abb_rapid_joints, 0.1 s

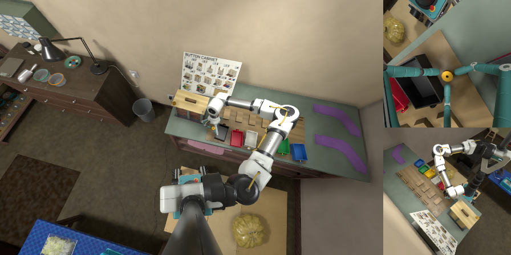R joints 97 48 -116 103 -89 76 -134, 449 -210 -1, -15 -9 -98, 98 12 -16, 38, tips 0 -25 167, 22 13 168, -22 13 167. Torso joints 331. Base. Camera 96 -12 1032, 35 -3 -94, -9 -100 0
MoveAbsJ [97.0,48.1,-115.7,102.6,-88.8,76.1,-134.1], vmax, fine, tool0;
g_MoveTo 38.1;
Set_thumb [0.0,-25.4,167.5];
Set_index [21.9,12.7,167.7];
Set_middle [-21.8,13.3,167.3];
Set_torso [331.4];
Set_base [0.0,0.0,0.0];

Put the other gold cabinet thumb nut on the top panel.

MoveAbsJ [96.7,47.8,-116.3,102.2,-89.1,75.2,-134.2], vmax, fine, tool0;
g_MoveTo 38.4;
Set_thumb [0.0,-26.2,167.1];
Set_index [22.2,12.0,167.8];
Set_middle [-22.0,13.3,167.2];
Set_base [0.0,-0.1,0.0];
